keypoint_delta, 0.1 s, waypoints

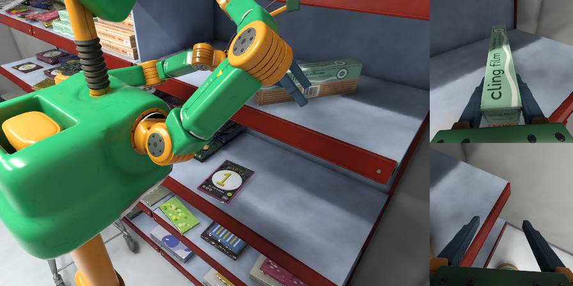R 183 269 559, 64 73 -24, -33 -2 -95, 80. L 171 328 755, 90 38 24, 26 0 -97, 44. Camera 820, -1 58 81, 100 1 0

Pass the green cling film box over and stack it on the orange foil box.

R500500500501500499500500499 L500500501509501463491501533
